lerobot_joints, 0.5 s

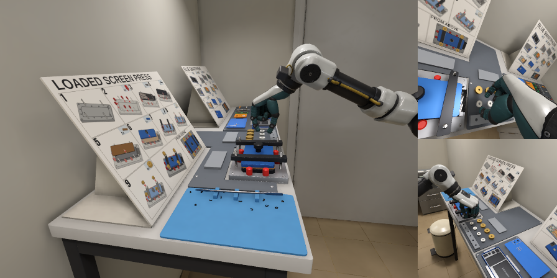R joints 40 29 83 7 -85 31, 583 -491 54, 1 0 -100, 78 -63 1, 13, tips 15 27 124, 16 67 126, 7 44 74, -10 40 66, -21 39 59. Torso joints 273. Base. Camera 719 171 240, 5 -95 -31, -100 -4 -6
{"j1.pos": 39.7, "j2.pos": 29.3, "j3.pos": 82.8, "j4.pos": 6.9, "j5.pos": -85.5, "j6.pos": 30.5, "grip.pos": 14, "thumb_x.pos": 15.1, "thumb_y.pos": 27.0, "thumb_z.pos": 124.3, "index_x.pos": 15.6, "index_y.pos": 67.1, "index_z.pos": 125.6, "middle_x.pos": 6.5, "middle_y.pos": 43.6, "middle_z.pos": 74.0, "ring_x.pos": -9.9, "ring_y.pos": 40.1, "ring_z.pos": 66.4, "little_x.pos": -21.5, "little_y.pos": 38.9, "little_z.pos": 59.4, "t1.pos": 273.0, "forward.pos": 0.0, "left.pos": 0.0, "turn_left.pos": 0.0}

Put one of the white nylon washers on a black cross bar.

{"j1.pos": 39.0, "j2.pos": 29.1, "j3.pos": 81.1, "j4.pos": 6.5, "j5.pos": -83.0, "j6.pos": 30.6, "grip.pos": 14, "thumb_x.pos": 15.2, "thumb_y.pos": 27.1, "thumb_z.pos": 124.3, "index_x.pos": 15.4, "index_y.pos": 67.6, "index_z.pos": 125.6, "middle_x.pos": 6.7, "middle_y.pos": 43.2, "middle_z.pos": 73.3, "ring_x.pos": -10.0, "ring_y.pos": 40.2, "ring_z.pos": 66.6, "little_x.pos": -21.2, "little_y.pos": 38.9, "little_z.pos": 59.4, "t1.pos": 273.0, "forward.pos": 0.0, "left.pos": 0.0, "turn_left.pos": 0.0}
